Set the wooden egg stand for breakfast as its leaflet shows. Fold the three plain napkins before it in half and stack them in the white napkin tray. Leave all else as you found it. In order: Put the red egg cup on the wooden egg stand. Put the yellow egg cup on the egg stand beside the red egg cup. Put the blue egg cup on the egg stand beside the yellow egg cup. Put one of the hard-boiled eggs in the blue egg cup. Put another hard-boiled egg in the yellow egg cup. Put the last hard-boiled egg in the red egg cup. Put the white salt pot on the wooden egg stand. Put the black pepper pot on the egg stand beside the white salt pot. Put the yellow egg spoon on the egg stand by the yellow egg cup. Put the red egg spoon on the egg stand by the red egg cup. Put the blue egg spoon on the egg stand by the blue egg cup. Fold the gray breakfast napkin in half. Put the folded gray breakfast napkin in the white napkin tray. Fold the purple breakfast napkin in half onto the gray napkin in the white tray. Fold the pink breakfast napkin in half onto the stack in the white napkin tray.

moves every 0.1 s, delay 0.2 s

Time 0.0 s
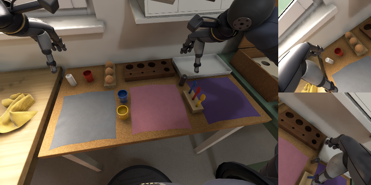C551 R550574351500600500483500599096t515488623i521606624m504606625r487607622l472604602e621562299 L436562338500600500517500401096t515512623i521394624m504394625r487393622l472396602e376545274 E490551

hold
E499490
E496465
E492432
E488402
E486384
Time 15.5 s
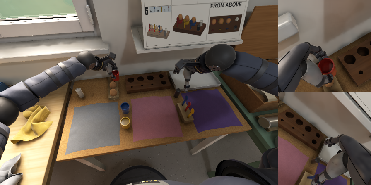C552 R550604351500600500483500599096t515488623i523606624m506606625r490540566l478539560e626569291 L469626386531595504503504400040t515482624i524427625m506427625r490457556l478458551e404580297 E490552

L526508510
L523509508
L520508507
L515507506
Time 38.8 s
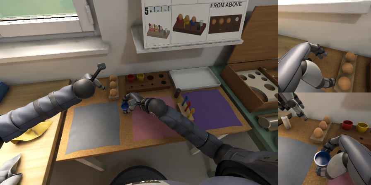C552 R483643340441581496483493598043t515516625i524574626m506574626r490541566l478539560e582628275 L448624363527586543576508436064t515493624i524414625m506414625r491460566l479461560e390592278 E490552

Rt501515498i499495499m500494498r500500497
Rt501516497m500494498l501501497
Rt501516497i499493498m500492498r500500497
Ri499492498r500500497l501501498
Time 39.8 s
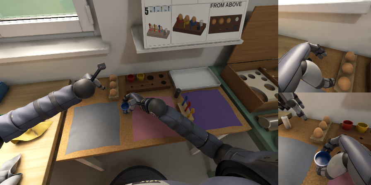C552 R483643340441581496483493598040t516518624i523573625m506573625r490540559l479540554e582628275 L448624363527586543576508436064t515493624i524414625m506414625r491460566l479461560e390592278 E490552

R501494501r500501498l500501498
R503492503
R506489504
R509488507
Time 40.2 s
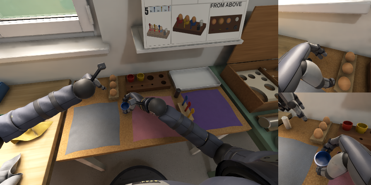C552 R484642340441581496483493598040t516518624i523573625m506573625r490542557l478541552e582627276 L448624363527586543576508436064t515493624i524414625m506414625r491460566l479461560e390592278 E490552

R512487510
R517488514
R522489518
R524490521e516489509
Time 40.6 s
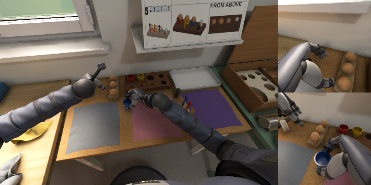C552 R488636344441581496483493598040t516518624i523573625m506573625r490542556l478542551e587624280 L448624363527586543576508436064t515493624i524414625m506414625r491460566l479461560e390592278 E490552

R525491523500501500500
R525494523
R526496525500502500500
R526497527500503500500
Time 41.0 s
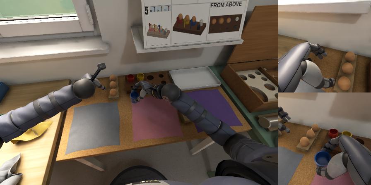C552 R499632353441581496484493598040t516518624i523573625m506573625r490542556l478542551e594618284 L448624363527586543576508436064t515493624i524414625m506414625r491460566l479461560e390592278 E490552

R526498527500503500500
R526498527500503500500
R527498528500503500500
R525498529501503500500e504492507
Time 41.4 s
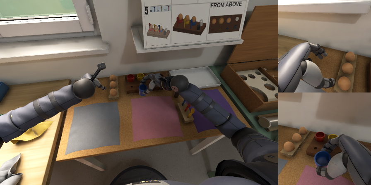C552 R511631365441581498488493599040t516518624i523573625m506573625r490542556l478542551e599613287 L448624363527586543576508436064t515493624i524414625m506414625r491460566l479461560e390592278 E490552

R522499528501503500500e500494507
R516499527500502500500
R511500526500502500500t499515497i500493499r500501499
R505501525
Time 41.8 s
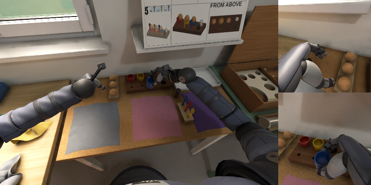C552 R521631378441581501492493599040t516518624i523573625m506573625r490542556l478542551e600609291 L448624363527586543576508436064t515493624i524414625m506414625r491460566l479461560e390592278 E490552

R500501525
R498501523
R496502520
R496502517t502515497
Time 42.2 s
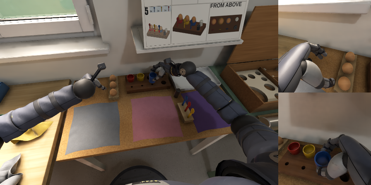C552 R523631389441580502493493599040t514518624i524573625m506573625r490543556l478542551e595607298 L448624363527586543576508436064t515493624i524414625m506414625r491460566l479461560e390592278 E490552

R497502514
R498502509
R499502506
R499501503
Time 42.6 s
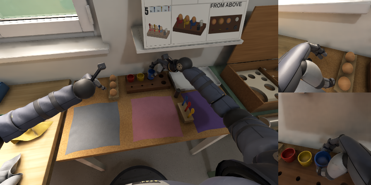C552 R521633396441580501493493599040t515518624i524573625m506573625r490543556l478542551e591606302 L448624363527586543576508436064t515493624i524414625m506414625r491460566l479461560e390592278 E490552

R500501501
hold
hold
R500500500
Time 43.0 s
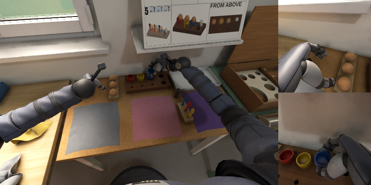C552 R521633398441580502493493599040t515518624i524573625m506573625r490543556l478542551e590606303 L448624363527586543576508436064t515493624i524414625m506414625r491460566l479461560e390592278 E490552

R500500500500500499500
R499501500500500498500t502516497
R499502500499500498500
R500504500499500498500
R500505501
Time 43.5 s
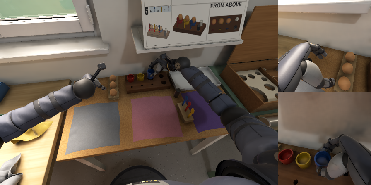C552 R521634398442582501493494600040t515518624i524573625m506573625r490543556l478542551e590606303 L448624363527586543576508436064t515493624i524414625m506414625r491460566l479461560e390592278 E490552

R500506500500500499500
R500506500
R500507500
R499507499e496505497
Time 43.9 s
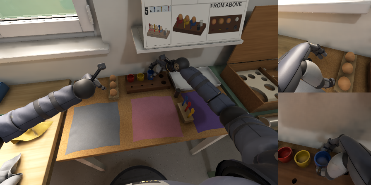C552 R521637398444583501493494600040t515518624i524573625m506573625r490543556l478542551e589606303 L448624363527586543576508436064t515493624i524414625m506414625r491460566l479461560e390592278 E490552

R500507499
R500507500
R500505500
R500504500
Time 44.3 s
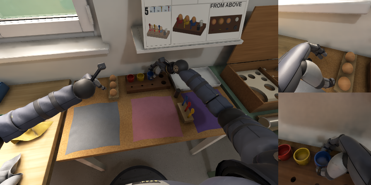C552 R521640398444583501493494600040t515518624i524573625m506573625r490543556l478542551e588608302 L448624363527586543576508436064t515493624i524414625m506414625r491460566l479461560e390592278 E490552

hold
R500501500
hold
hold
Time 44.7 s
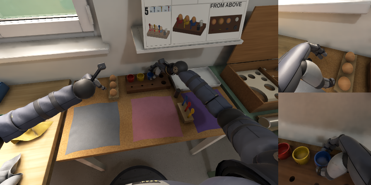C552 R521641398444583501493494600040t515518624i524573625m506573625r490543556l478542551e588608302 L448624363527586543576508436064t515493624i524414625m506414625r491460566l479461560e390592278 E490552

hold
Rt501508499i499496499m500496499
Rt499500500i500499500m500499500
Rt500498500i500502500m500502500
Rt500498500i500503500m500503500
Rt500497500i500504500m500504500
Rt500493500i500508500m500509500r500499502l500499501
Rt500492500i500511500m500511500r500498506l501497503
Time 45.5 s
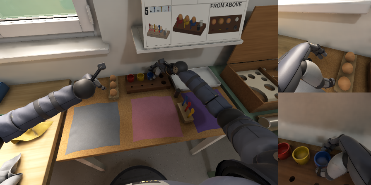C552 R521641398444583501493494600046t515515624i524576625m506576625r490543556l478542551e588608302 L448624363527586543576508436064t515493624i524414625m506414625r491460566l479461560e390592278 E490552

Rr500499504l501498505
Rr500499503
Rr500499505l500500502
Rl500500502
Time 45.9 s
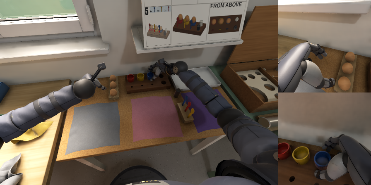C552 R521641398444583501493494600064t515507624i524587625m506587625r490541560l479539555e588608302 L448624363527586543576508436064t515493624i524414625m506414625r491460566l479461560e390592278 E490552

Rr500500504
Rl500500502
Rl500500502
hold
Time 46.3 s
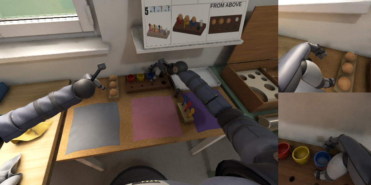C552 R521641398444583501493494600066t515506624i524587625m506587625r490540566l478539558e588608302 L448624363527586543576508436064t515493624i524414625m506414625r491460566l479461560e390592278 E490552

Rl501500502
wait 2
R500499500 L501501500501499500500
R500497500 L504503500501498500500
R500495500 L507505501501497500500
R500492499 L511508501501494500500
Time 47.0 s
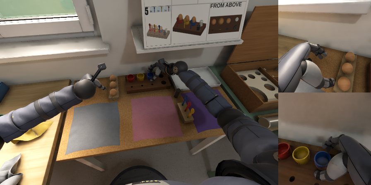C552 R521641398444583501493494600066t515506624i524587625m506587625r490540566l479539560e588608302 L449625363526586544577509437064t515493624i524414625m506414625r491460566l479461560e391592279 E490552

R501490498 L515511502502492499500
R501488496 L518513503503491499500e522512512
R501487493 L519515502503490499500
R502488487 L517515502502491499500
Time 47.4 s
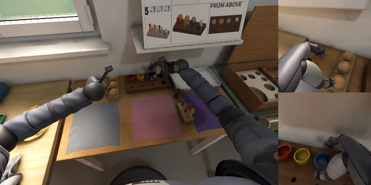C552 R521637397444583501493494600066t515506624i524587625m506587625r490540566l479539560e589607302 L455629364522584549584510446064t515493624i524414625m506414625r491460566l479461560e398597283 E490552

R505489480 L514515502502493500500
R506490475500499500500 L510514502502495500500
R508492472500498499500 L507515501501497500500
R510492469500497499500 L504515500500498500500
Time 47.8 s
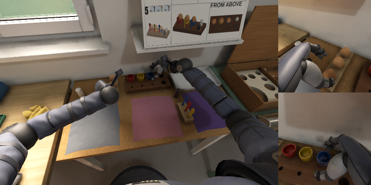C552 R523631389444583501493494600066t515506624i524587625m506587625r490540566l479539560e596607298 L461636366517583554589511456064t515493624i524414625m506414625r491460566l479461560e408602285 E490552

R512491467500497499500e524497478 L503514500
R514490467500496499500 L502512500
R516489468500495499500 L501511499
R518488470500495499500 L500509500
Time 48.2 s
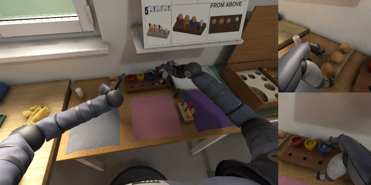C552 R528628375446584499488493599066t515506624i524587625m506587625r490540566l479539560e607605289 L462642366516583554590511458064t515493624i524414625m506414625r491460566l479461560e411605285 E490552

R519486473500496498500 L500506500
R521483477500496498500 L500504500e499499501
R525480479500496498500 L500503500
R526479481500496498500
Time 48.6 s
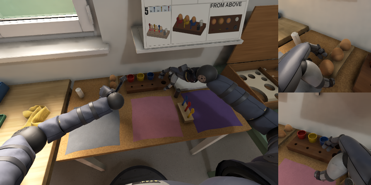C552 R537621363448585497482493598066t515506624i524587625m506587625r490540566l479539560e619596281 L462645366516583554590511457064t515493624i524414625m506414625r491460566l479461560e411606284 E490552

R526479483500497498500
R524480486500497498500
R521482487500497498500e517464486
R517485489500498499500e514465487
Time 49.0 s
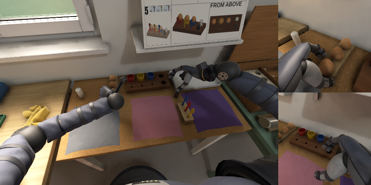C552 R548612355451587495477493597066t515506624i524587625m506587625r490540566l479539560e630580273 L462645366516583554590511457064t515493624i524414625m506414625r491460566l479461560e411606285 E490552

R514489492500499499500e510469490
R509492495500499499500e506475495
R504496497e504483497
R502498499e501494499
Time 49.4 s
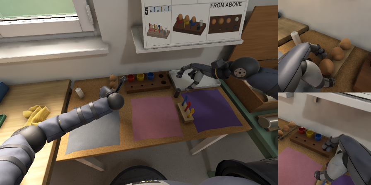C552 R554607351453588494475493597066t515506624i524587625m506587625r490540566l479539560e635567269 L462646366516583554590511458064t515493624i524414625m506414625r491460566l479461560e411606285 E490552

R501499500e500498500
hold
hold
Lt500495500i500504500m500504500
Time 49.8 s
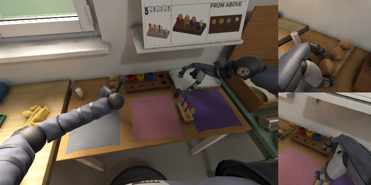C552 R555607351453588494475493596066t515506624i524587625m506587625r490540566l479539560e635565268 L462646366516583554590511458064t515493624i524414625m506414625r491460566l479461560e411606285 E490552

Li500505500m500505500
Lt500495500i500505500m500505500
Lt500495500i500505500m500505500
Li500505500m500505500
Lt500496500i500505500m500505500
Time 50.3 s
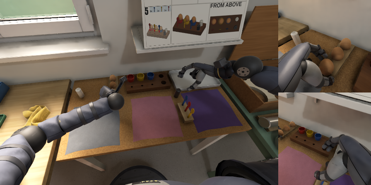C552 R555607351453588494475493597066t515506624i524587625m506587625r490540566l479539560e635565268 L462646366516583554590511458053t515488624i524420625m506420625r491460566l479461560e411606284 E490552

Lt500501500i500505500m500505500
Li500505500m500505500
Li500505500m500505500
Li500505500m500505500
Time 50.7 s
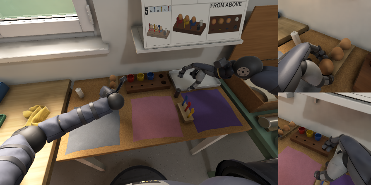C552 R555607351453588494475493597066t515506624i524587625m506587625r490540566l479539560e635565268 L462646366516583554590511458046t515487624i524426625m506426625r491460566l479461560e411606284 E490552

Li500505500m501500500
Lt500496500i499501500m500501500
Lt500491499i499502499m500503499r500499498l500499498
Lt500489499i499503499r500500497l501500497
Lt500489499i500506499m500505499l501499497
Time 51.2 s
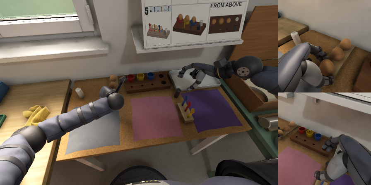C552 R555607351453588494475493597066t515506624i524587625m506587625r490540566l479539560e635565268 L462646366516583554590511458043t516487624i524429626m506428625r491460566l479461559e411606285 E490552

Lr500500497l501499497
Lr499500497
Lt499490499l500500498
Li499504499r500500497l500500498
Ll500500498
